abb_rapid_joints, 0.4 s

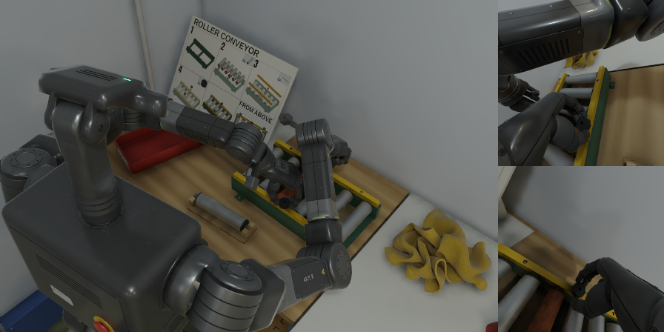R joints 53 14 -36 83 13 -90 43, 618 -143 82, 0 0 -100, 98 -21 0, 28, tips 15 27 125, 23 70 126, 6 68 125, -10 40 66, -21 39 59. L joints 81 14 -90 97 61 -56 30, 445 -110 82, -1 0 -100, -54 84 1, 20, tips 14 -31 124, 24 -66 125, 6 -65 125, -10 -43 56, -22 -41 51. Torso joints 277. Base. Camera -247 -435 1026, 58 36 -73, 54 -84 1
T_ROB_R: MoveAbsJ [52.5,14.3,-36.3,83.3,13.0,-89.7,42.9], vmax, fine, tool0;
T_ROB_R: g_MoveTo 27.6;
T_ROB_R: Set_thumb [15.0,26.6,124.6];
T_ROB_R: Set_index [23.5,70.2,125.5];
T_ROB_R: Set_middle [6.3,68.3,125.5];
T_ROB_R: Set_ring [-9.7,39.9,66.0];
T_ROB_R: Set_little [-21.3,38.7,59.1];
T_ROB_L: MoveAbsJ [81.2,14.2,-89.6,96.7,60.6,-56.0,30.5], vmax, fine, tool0;
T_ROB_L: g_MoveTo 20.0;
T_ROB_L: Set_thumb [14.0,-30.6,123.9];
T_ROB_L: Set_index [24.3,-66.2,125.5];
T_ROB_L: Set_middle [6.2,-65.0,125.2];
T_ROB_L: Set_ring [-9.9,-43.2,55.5];
T_ROB_L: Set_little [-21.7,-41.5,50.8];
Set_torso [276.8];
Set_base [0.0,0.0,0.0];

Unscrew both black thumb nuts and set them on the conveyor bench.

T_ROB_R: MoveAbsJ [53.7,10.0,-37.0,79.9,4.3,-96.6,55.1], vmax, fine, tool0;
T_ROB_R: g_MoveTo 7.5;
T_ROB_R: Set_thumb [17.1,47.6,118.8];
T_ROB_R: Set_index [22.5,59.2,123.5];
T_ROB_R: Set_middle [5.5,57.1,121.4];
T_ROB_R: Set_ring [-9.7,39.9,63.0];
T_ROB_R: Set_little [-21.3,39.7,57.1];
T_ROB_L: MoveAbsJ [76.4,12.3,-85.2,100.4,46.8,-67.6,48.7], vmax, fine, tool0;
T_ROB_L: g_MoveTo 21.6;
T_ROB_L: Set_thumb [14.1,-29.7,123.9];
T_ROB_L: Set_index [24.4,-67.5,125.6];
T_ROB_L: Set_middle [6.5,-66.1,125.4];
T_ROB_L: Set_ring [-10.0,-43.5,55.3];
T_ROB_L: Set_little [-21.3,-41.5,50.8];
